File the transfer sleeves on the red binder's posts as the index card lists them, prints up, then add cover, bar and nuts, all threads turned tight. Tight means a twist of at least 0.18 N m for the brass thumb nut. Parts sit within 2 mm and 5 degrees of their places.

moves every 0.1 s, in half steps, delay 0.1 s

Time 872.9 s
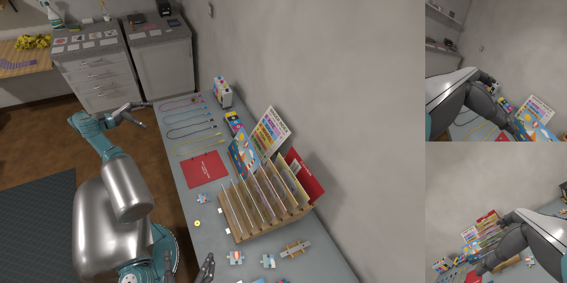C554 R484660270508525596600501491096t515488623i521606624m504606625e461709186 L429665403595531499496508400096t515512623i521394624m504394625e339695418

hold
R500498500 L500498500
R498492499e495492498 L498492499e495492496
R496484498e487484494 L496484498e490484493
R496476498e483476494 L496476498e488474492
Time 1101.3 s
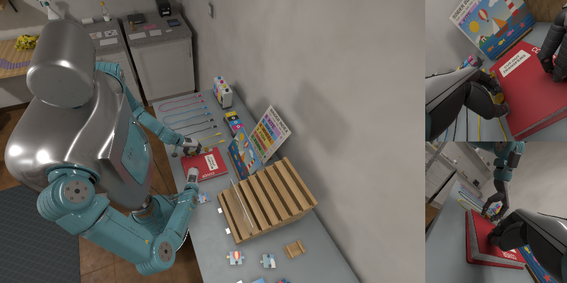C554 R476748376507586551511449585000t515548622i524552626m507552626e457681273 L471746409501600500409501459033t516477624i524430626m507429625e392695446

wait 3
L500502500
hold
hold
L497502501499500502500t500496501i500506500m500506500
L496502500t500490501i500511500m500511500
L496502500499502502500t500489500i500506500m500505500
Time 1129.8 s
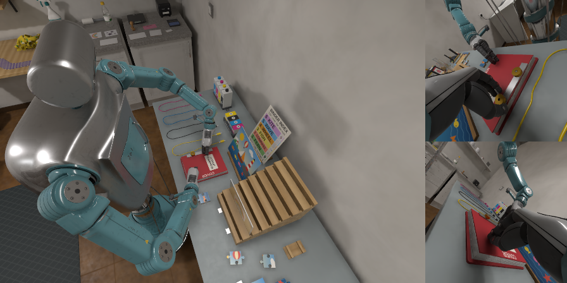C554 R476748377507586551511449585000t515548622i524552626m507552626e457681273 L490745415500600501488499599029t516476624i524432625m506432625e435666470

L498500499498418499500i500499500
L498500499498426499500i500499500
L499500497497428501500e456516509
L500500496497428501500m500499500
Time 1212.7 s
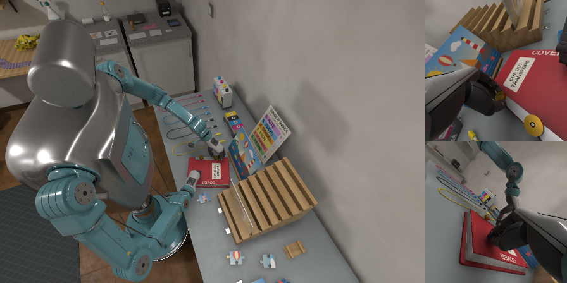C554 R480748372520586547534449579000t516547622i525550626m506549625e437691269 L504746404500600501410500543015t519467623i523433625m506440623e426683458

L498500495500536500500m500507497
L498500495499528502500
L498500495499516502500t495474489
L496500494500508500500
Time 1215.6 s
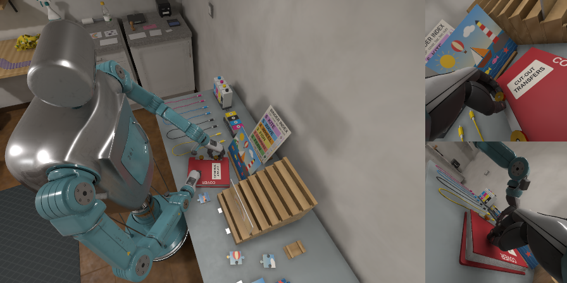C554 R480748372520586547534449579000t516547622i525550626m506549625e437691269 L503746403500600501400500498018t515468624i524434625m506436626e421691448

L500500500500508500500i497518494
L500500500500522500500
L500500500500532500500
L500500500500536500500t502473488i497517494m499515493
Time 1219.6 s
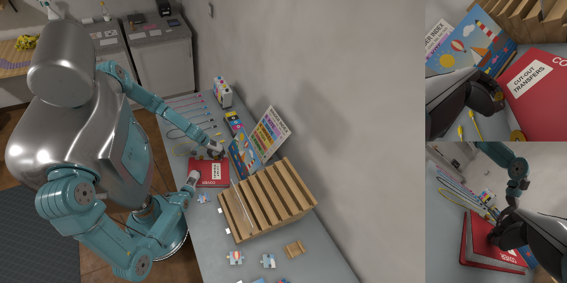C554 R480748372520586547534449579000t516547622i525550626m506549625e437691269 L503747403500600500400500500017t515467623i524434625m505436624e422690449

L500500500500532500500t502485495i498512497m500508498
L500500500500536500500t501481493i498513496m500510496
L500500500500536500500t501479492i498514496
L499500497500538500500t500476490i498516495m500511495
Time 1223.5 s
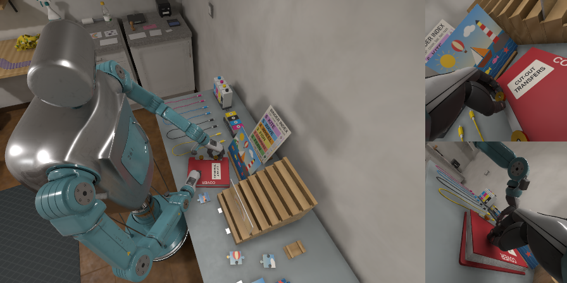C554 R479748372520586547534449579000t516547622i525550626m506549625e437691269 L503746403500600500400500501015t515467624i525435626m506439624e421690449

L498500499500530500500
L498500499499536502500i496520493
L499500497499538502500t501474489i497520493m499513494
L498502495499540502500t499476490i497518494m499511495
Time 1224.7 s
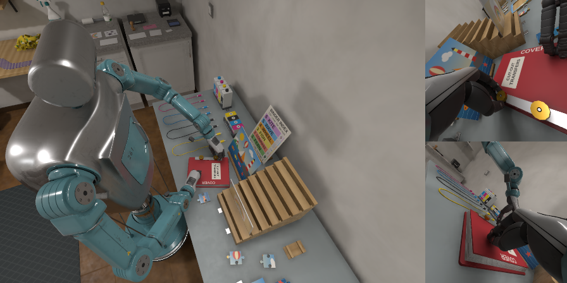C554 R480748373520586547534449579000t516547622i525550626m506549625e437691269 L504746404500600501420500560009t510463622i524434626m506444624e431677462

Lt506484494i498518494
Lt507485495i498516495m500503499
Lt507486496m500501500
Lt505490497i498511497
L493502492500504500500t501496499i499504499m500500499
Lt499500500i500499500
L493500492t500501500i500499500m500499500
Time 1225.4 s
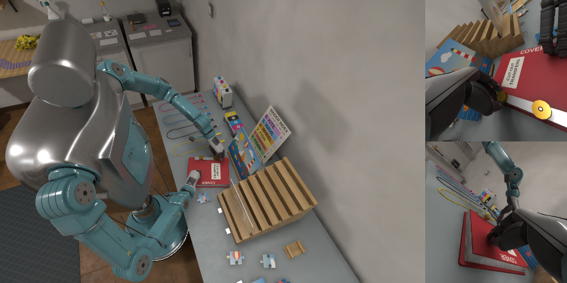C554 R480748372520586547534449579000t516547622i525550626m506549625e437691269 L504746404500600501421500561011t510465623i525434626m506445624e431677462

L493500492497500501500t500502500i500499500m500499500
Lt500502500i500499500m500498500
L494500493499502502500t501506500i500496499m500493499
Lt503513501i499490499m501484500
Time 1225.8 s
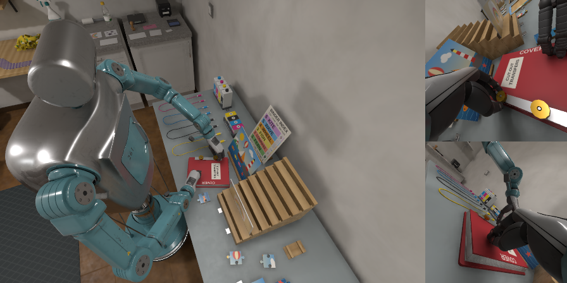C554 R480748372520586547534449579000t516547622i525550626m506549625e437691269 L504746404500600501421500561016t509467623i525431626m506442624e431677462

L496498494500496500500t504515501i499488499m501478500
L499490497500476500500t504511501i499494500m501479500
L500480500500456500500t503506501i500499500m500493501
L494470499500446500500i500502500m500502501
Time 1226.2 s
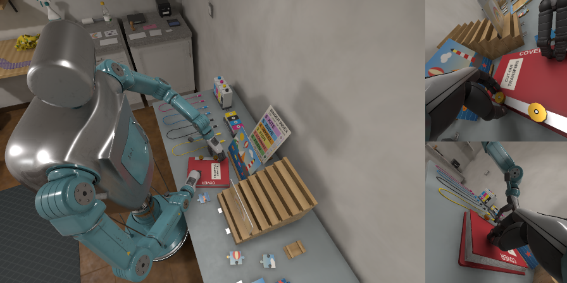C554 R480748372520586547534449579000t516547622i525550626m506549625e437691269 L503745403499600501415499553047t514481624i524421625m507418624e429680461

L483464499500444500500
L463472499500442500500m500503500
L444484499501442498500t500501500
L431494497501444498500
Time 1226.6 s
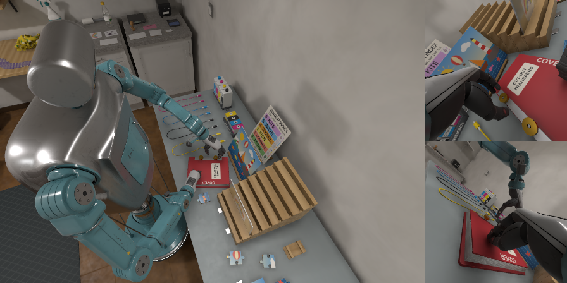C554 R480748372520586547534449579000t516547622i525550626m506549625e437691269 L497739403499600500401499514046t515483625i524422625m507422625e419687457

L428498498500444500500e447532472
L442500498500444500500e459530464
L459500499500448500500
L478502499502468501500
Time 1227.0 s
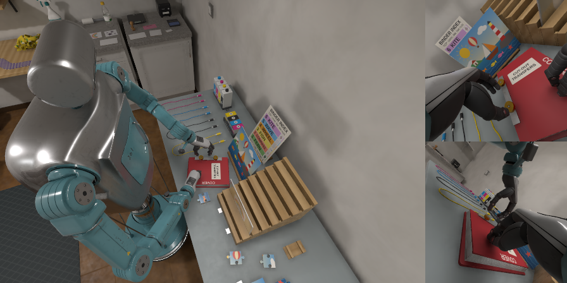C554 R480748372520586547534449579000t516547622i525550626m506549625e437691269 L484738403500600500403500474047t515484625i524423625m507422625e410693450

hold
hold
hold
hold
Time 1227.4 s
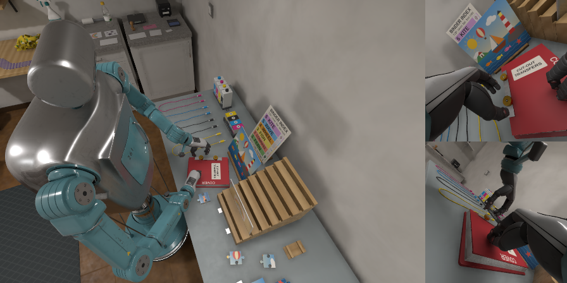C554 R480748372520586547534449579000t516547622i525550626m506549625e437691269 L483738403500600501406500465047t515484625i524423625m507422625e409694448

L499518497t500494500i500506500m500505500
L497534497t500488500i500511500m500511500
L496538498t500488500i500512500m500512500
L498530499t500488500i500512500m500512500
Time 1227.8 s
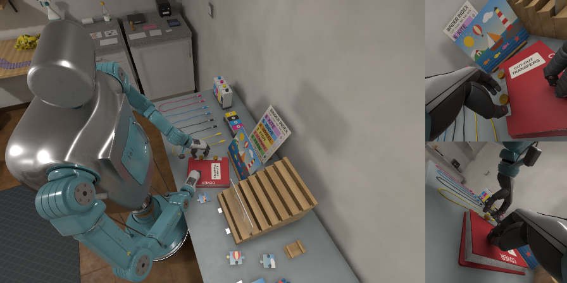C554 R480748372520586547534449579000t516547622i525550626m506549625e437691269 L482744403500600501406500465028t515474625i524432625m507432625e408695447

L500520500t501497499i500502500m500502500
L498514499499500502500t501496498i499502499m500500499
L496508498499502502500t501496498i499503498m500500498
L498504499t501491498i499508498m500505498
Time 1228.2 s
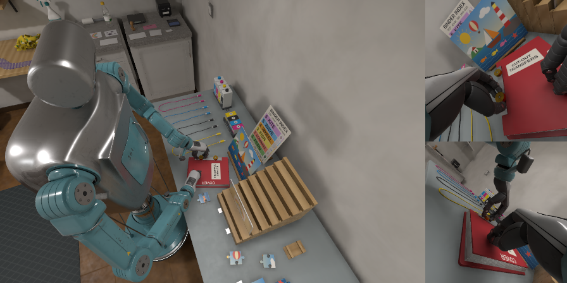C554 R480748372520586547534449579000t516547622i525550626m506549625e437691269 L482746403500600500406500465020t515469623i524433625m507434624e408695447

Lm500506499
L498502499500498500500t500491498i499509498
Lt500490498m499506499
L498502499499504502500t501489497i498509498
L498502499499516502500t501488497m500506498
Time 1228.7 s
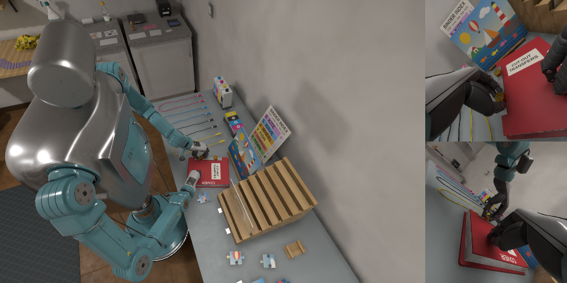C554 R480748372520586547534449579000t516547622i525550626m506549625e437691269 L482746403500600500406500465018t515468624i524434625m506436625e408695447

L497502501500528500500t501487496i498510498m500507498
L497504501500534500500
L498504499499538502500t501485495i499512497m500507497
L499502497499538502500t500484494e512474541
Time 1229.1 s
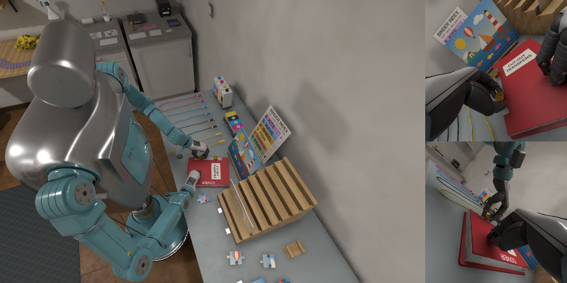C554 R479748372520586547534449579000t516547622i525550626m506549625e437691269 L483746403500600501401500484017t516468624i524434626m506438625e408691454

L499502497499538502500t500483494i498513496
L498502495497540501500
L498502495497540501500t499481493i498515495m500506498
L498502495499538502500
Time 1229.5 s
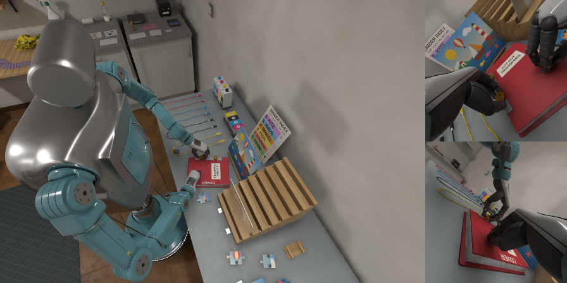C554 R480748372520586547534449579000t516547622i525550626m506549625e437691269 L483746403500600500401500510017t518468624i523434626m506439624e411686461

L498502495499534502500t497479492i498516495
L498502495500524500500
L496502494500514500500t495477491i498516495m500507497
hold
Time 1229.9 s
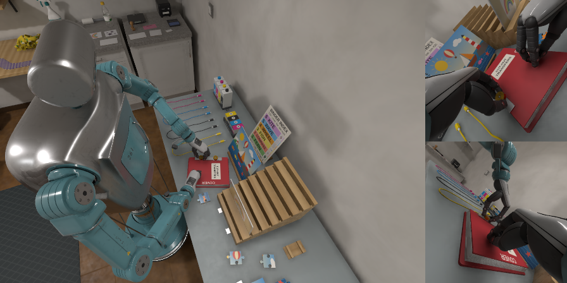C554 R480748372520586547534449579000t516547622i525550626m506549625e437691269 L483746403500600501404500529016t520468624i523434626m506439624e413683465

Lt495476491i498517495m500508497
Lt494475490
Lt494474489i497518494m501509496
hold
Lt497486495i499509497m501505498
Lt501500500i501500500m499500500
Lt500501500i500499500m499499500
Lt499501500i500498500m500498500
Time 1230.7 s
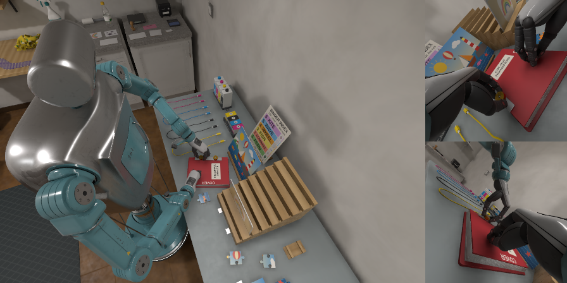C554 R480748372520586547534449579000t516547622i525550626m506549625e437691269 L483746403500600501405500530018t520469624i524433626m505438624e413683465

Lt499502500i500498500m500498500
Lt499503500i500498500m500498500
L499500497t498510500i500493499m501491500
Lt496514500m501488500
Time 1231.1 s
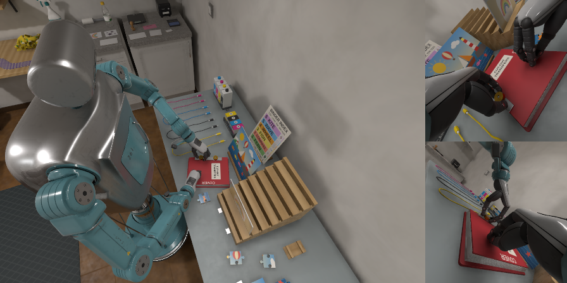C554 R480748372520586547534449579000t516547622i525550626m506549625e437691269 L483746403500600501405500531026t519472624i524429626m505433625e413683465

Lt495514500m502488500
Lt496510500i500499500m501496500
R501490498 L502488501t498502500m501501500
R499468497 L500464500t500497500
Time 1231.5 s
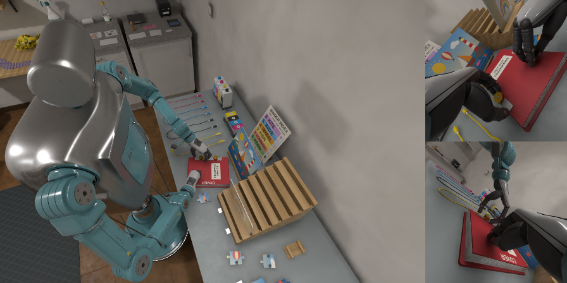C554 R479747372520586547534449579000t516546622i525550626m506549625e437691269 L482746403500600500405500531046t514486624i524425625m506424625e413682465

R497444488497504501500t500502499i498497498m500498498 L494448504500494496500
R492432468495508502500t500504499i498496498 L483444512498486490500t501497500
R489428447491514505500t500505499m500497498 L471450520498478484500
R485426432488518508500t500505499i497494498m499496498 L463456523499474478500e444492516
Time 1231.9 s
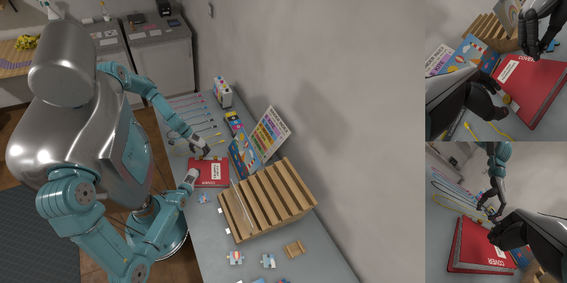C554 R478734366521588542540453579000t516548622i525551626m507550625e435687260 L480735405506600500403506522041t515482624i524425625m507426625e408680468

R484430429488520508500t500506498 L461460524500470476500
R487440437489518506500m499495497 L460460526500470476500
R489458456492512503500t500503499i498494498m500496498 L460460526499470478500
R495478478t500497501i500497499m500499500 L460462526497470477500
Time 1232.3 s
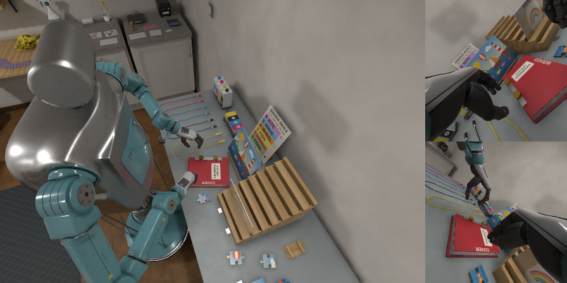C554 R475722353522592533551461576000t516548622i524552626m506550625e430682250 L472726410523597502403523501041t515481624i524425625m507426625e395679470

R499494493499502502500t500496500m499500500 L465466524499470478500
Ri500498499 L469470519500474480500
L478478514501482487500
L490490508501492494500
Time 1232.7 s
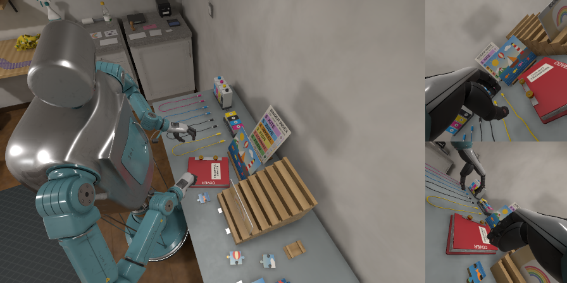C554 R475721352521592532552461576000t516546622i525551626m505550625e429682249 L466719415535593506408536483041t515481624i524425625m507426625e385679469

hold
hold
hold
hold
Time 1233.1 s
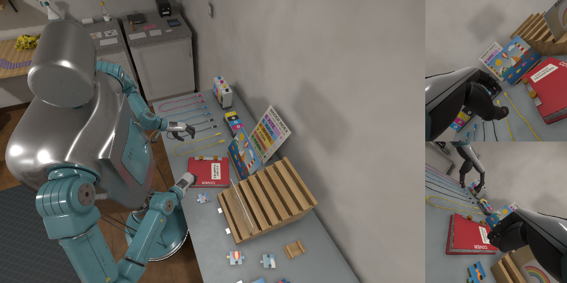C554 R475721352521592532552461576000t516546622i525551626m505549625e429682249 L466719415536593507409537483041t515481624i524425625m507426625e385678469

Rm500501500
hold
hold
hold
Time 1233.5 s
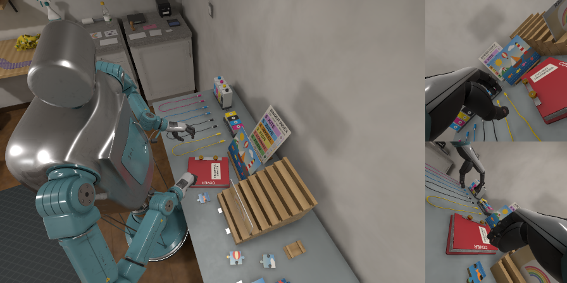C554 R475721352521592532552461576000t515546622i525551626m505550625e429682249 L466719415536593507409537483041t515481624i524425625m507426625e385678469

hold
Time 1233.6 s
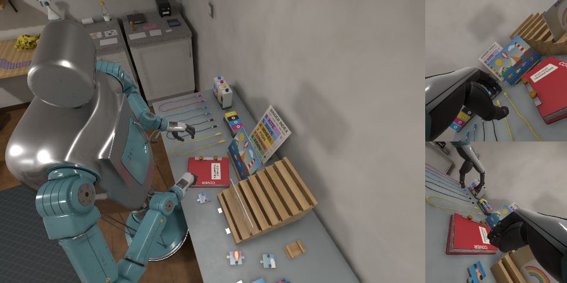C554 R475721352521592532552461576000t515546622i525551626m505550625e429682249 L466719415536593507409537483041t515481624i524425625m507426625e385678469

Ri500499500
hold
hold
hold
hold
Rt499498500
hold
hold
Rt500498501
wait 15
Ri499498499
done
